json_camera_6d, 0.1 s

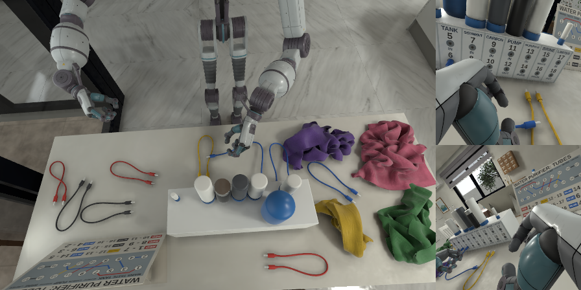R -425 -144 966, 92 20 33, 4 81 -58, 12, tips 24 36 133, 26 81 135, 9 55 93. L 40 10 997, -67 45 59, -20 -88 44, 12, tips 24 -36 133, 26 -81 135, 9 -55 93. Base. Camera 970, -5 -43 -90
{"right": {"position": [-0.425, -0.144, 0.966], "rotation": [0.382, -0.548, -0.744, 0.036, 0.813, -0.581], "gripper": 0.012, "thumb": [0.024, 0.036, 0.133], "index": [0.026, 0.081, 0.135], "middle": [0.009, 0.055, 0.093]}, "left": {"position": [0.040, 0.010, 0.997], "rotation": [-0.718, -0.176, -0.673, -0.196, -0.877, 0.439], "gripper": 0.012, "thumb": [0.024, -0.036, 0.133], "index": [0.026, -0.081, 0.135], "middle": [0.009, -0.055, 0.093]}, "base": [0.000, 0.000, 0.000]}

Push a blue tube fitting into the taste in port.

{"right": {"position": [-0.424, -0.144, 0.965], "rotation": [0.382, -0.548, -0.744, 0.035, 0.813, -0.581], "gripper": 0.012, "thumb": [0.023, 0.036, 0.133], "index": [0.026, 0.081, 0.135], "middle": [0.009, 0.055, 0.092]}, "left": {"position": [0.026, 0.024, 1.007], "rotation": [-0.725, -0.162, -0.669, -0.206, -0.876, 0.436], "gripper": 0.012, "thumb": [0.023, -0.036, 0.133], "index": [0.025, -0.081, 0.135], "middle": [0.009, -0.055, 0.093]}, "base": [0.000, 0.000, 0.000]}
